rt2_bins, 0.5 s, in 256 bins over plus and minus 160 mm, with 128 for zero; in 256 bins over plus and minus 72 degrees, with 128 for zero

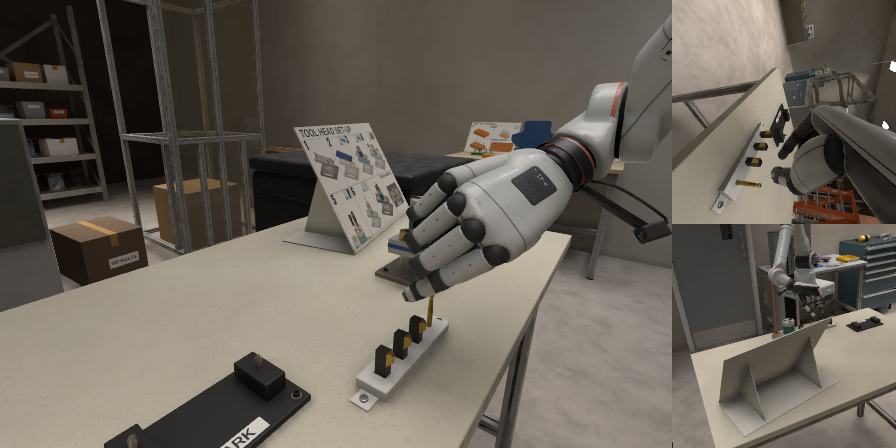R 467 -317 95, 66 -12 -74, 28 96 9, 5, tips 21 47 177, 23 85 178, 8 62 106, -15 57 94, -30 55 85. Base. Camera 417 90 296, 36 -88 -30, -93 -38 0

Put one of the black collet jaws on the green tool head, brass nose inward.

0 128 128 118 129 128 128 245 128 128 128 128 128 128 128 128 128 128 128 128 128 128 128 128 128 128
